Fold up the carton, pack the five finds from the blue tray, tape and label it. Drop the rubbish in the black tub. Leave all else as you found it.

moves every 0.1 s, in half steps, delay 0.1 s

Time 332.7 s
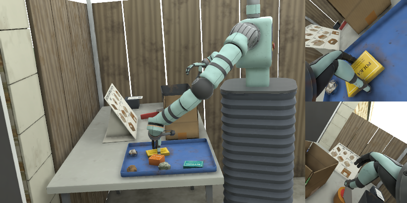C515 R558591754452582468415447492051t513507604i518571605m503572605e670568765 L495658614500600500521500402075t513508604i518417606m504424605e549571565

Lt500499500m499500500
Lt500492502i500501500m500501499
Lt500484503i500506501m500503499
Lt500479503i500509502m500507499
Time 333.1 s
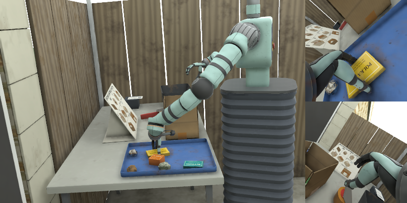C515 R558591754452582468415447492051t513507604i518571605m503572605e670568765 L495658614500600500521500402074t513508604i518417606m503426605e549571565

Lt500482502m500509499
Lt500482502i500506501m500510499
Lm500511499
Lt500484502
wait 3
L500500500
L500492500
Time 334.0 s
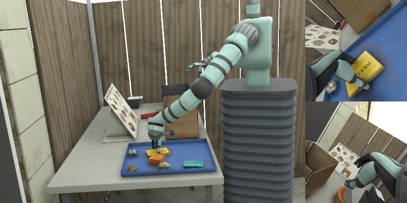C515 R558591754452582468415447492051t513507604i518571605m503572605e670568765 L495658614500600500521500402067t513503605i518422607m503426605e549571565

L500478500
L500456500
L501438502e488450461
L509436514500502500500e485446466
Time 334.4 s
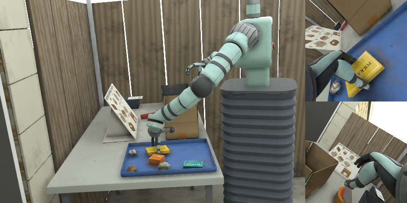C515 R558591754452582468415447492051t513507604i518571605m503572605e670568765 L495653614500600500521500402066t513503605i518423607m503425605e548567561

L516438528500504500500
L522432542499506498500
L527422553499508498500
L529414562499510498500
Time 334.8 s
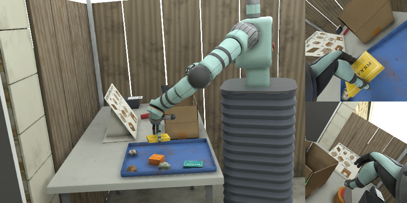C515 R558591753452582468415447492051t513507604i518571605m503572605e670568765 L498638620500600499519499402066t513503605i518423607m503425605e544555555

L534414568497510497500
L534416575497510497500
L536420580496510498500t499485502m501511499
L537424584496510498500
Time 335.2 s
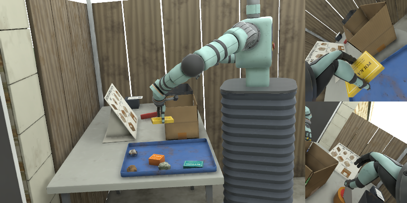C515 R558591754452582468415447492051t513507604i518571605m503572605e670568765 L505619635500600497512497401066t513503605i518423607m503425605e538544557

L538430589496510498500
L539438593494510500500
L540446594494510500500e461478572
L542456600494508500500e463482586
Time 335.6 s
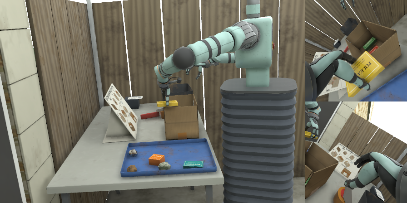C515 R558591754452582468415447492051t513507604i518571605m503572605e670568765 L515602657500600492503492400067t513503605i518423608m503425606e528536571

L543470605493508498500e467490598
L543490605492506499500
L544510599493504501500
L538530583496504501500
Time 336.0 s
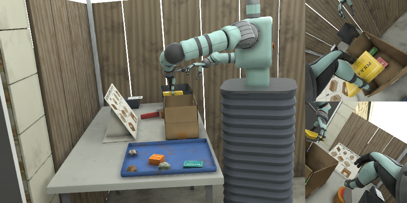C515 R558591754452582468415447492051t513507604i518571605m503572605e670568765 L524598680500599486498486401067t513503605i518423608m503425606e523536595

L530546561496502501500
L519562531
L505576506
L500592497
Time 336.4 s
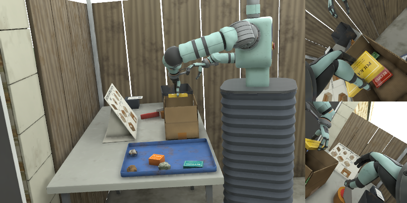C515 R558591754452582468415447492051t513507604i518571605m503572605e670568765 L529607691500598482497482402067t513503605i518423608m503425606e524542605

L499604496
L500610494
L500608494
L500600497
